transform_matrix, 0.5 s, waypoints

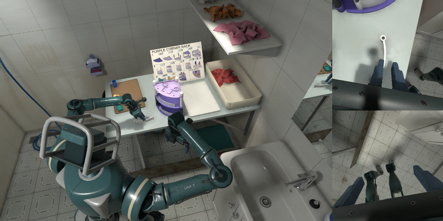R 381 -202 227, 0 0 -100, -18 -98 0, 110. L 572 160 60, 23 -27 -94, -76 -65 0, 18. Base. Camera -153 -491 1165, 57 36 -74, 48 -88 -6
right matrix: 0.985 -0.175 -0.001 0.381 -0.175 -0.985 -0.001 -0.202 -0.001 0.001 -1.000 0.227; gripper: 0.110
left matrix: 0.611 -0.758 0.228 0.572 -0.708 -0.652 -0.270 0.160 0.354 0.003 -0.935 0.060; gripper: 0.018
base: 0.000 0.000 0.000

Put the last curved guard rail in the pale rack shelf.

right matrix: 0.985 -0.175 -0.001 0.381 -0.175 -0.985 -0.001 -0.202 -0.001 0.002 -1.000 0.227
left matrix: 0.660 -0.751 0.016 0.575 -0.750 -0.661 -0.023 0.165 0.028 0.003 -1.000 0.042
